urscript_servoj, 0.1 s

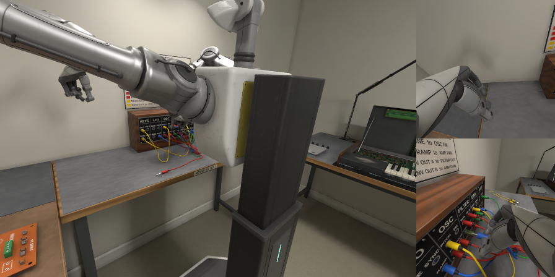R joints 110 26 -113 99 -99 88 14, 585 -79 144, 52 3 -86, -1 -100 -3, 0, tips 18 39 122, 19 61 123, 7 49 68, -11 47 60. L joints 135 108 -122 123 -98 64 -106, 500 375 335, 12 -23 -97, -89 -47 0, 5, tips 17 -35 122, 18 -66 124, 7 -47 80, -11 -43 71. Torso joints 750. Base. Camera -346 495 451, 70 -64 -32, -65 -75 6
servoj([1.9192, 0.4553, -1.9688, 1.7356, -1.7310, 1.5348, 0.2495]) # right
rq_move(255) # right
set_thumb([0.018, 0.039, 0.122]) # right
set_index([0.019, 0.061, 0.123]) # right
set_middle([0.007, 0.049, 0.068]) # right
set_ring([-0.011, 0.047, 0.060]) # right
servoj([2.3641, 1.8899, -2.1294, 2.1499, -1.7139, 1.1188, -1.8517]) # left
rq_move(243) # left
set_thumb([0.017, -0.035, 0.122]) # left
set_index([0.018, -0.066, 0.124]) # left
set_middle([0.007, -0.047, 0.080]) # left
set_ring([-0.011, -0.043, 0.071]) # left
set_torso([0.750])
set_base([0.000, 0.000, 0.0000])

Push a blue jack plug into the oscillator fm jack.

servoj([1.8980, 0.4459, -1.9769, 1.6985, -1.7472, 1.5216, 0.2397]) # right
set_thumb([0.022, 0.066, 0.108]) # right
set_index([0.025, 0.036, 0.107]) # right
servoj([2.3654, 1.8919, -2.1285, 2.1516, -1.7134, 1.1206, -1.8521]) # left
set_thumb([0.017, -0.036, 0.122]) # left
set_base([0.000, 0.000, -0.0001])
